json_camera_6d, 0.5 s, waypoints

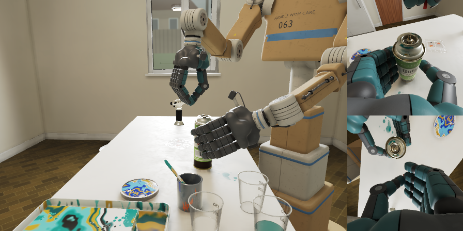R 57 -66 863, -5 98 21, -96 1 -27, 0, tips 0 -12 180, 43 8 182, 14 8 182, -14 8 182, -43 8 182. L 113 83 809, -77 37 51, 48 -19 86, 59, tips 0 52 180, 43 -32 183, 14 -33 183, -14 -32 183, -43 -32 183. Camera 365, -1 -98 -22
{"right": {"position": [0.057, -0.066, 0.863], "rotation": [0.262, 0.211, -0.942, -0.964, 0.008, -0.266], "gripper": 0.000, "thumb": [0.000, -0.012, 0.180], "index": [0.043, 0.008, 0.182], "middle": [0.014, 0.008, 0.182], "ring": [-0.014, 0.008, 0.182], "little": [-0.043, 0.008, 0.182]}, "left": {"position": [0.113, 0.083, 0.809], "rotation": [-0.417, -0.909, 0.025, 0.476, -0.195, 0.857], "gripper": 0.059, "thumb": [0.000, 0.052, 0.180], "index": [0.043, -0.032, 0.183], "middle": [0.014, -0.033, 0.183], "ring": [-0.014, -0.032, 0.183], "little": [-0.043, -0.032, 0.183]}}

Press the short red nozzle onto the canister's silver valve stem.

{"right": {"position": [0.101, -0.054, 0.805], "rotation": [0.263, 0.206, -0.943, -0.963, 0.006, -0.268], "gripper": 0.000, "thumb": [0.000, -0.008, 0.178], "index": [0.043, 0.007, 0.182], "middle": [0.014, 0.007, 0.182], "ring": [-0.014, 0.007, 0.182], "little": [-0.043, 0.007, 0.182]}, "left": {"position": [0.114, 0.082, 0.808], "rotation": [-0.417, -0.909, 0.025, 0.477, -0.195, 0.857], "gripper": 0.044, "thumb": [0.000, 0.036, 0.178], "index": [0.043, -0.025, 0.181], "middle": [0.014, -0.025, 0.181], "ring": [-0.014, -0.025, 0.181], "little": [-0.043, -0.025, 0.181]}}
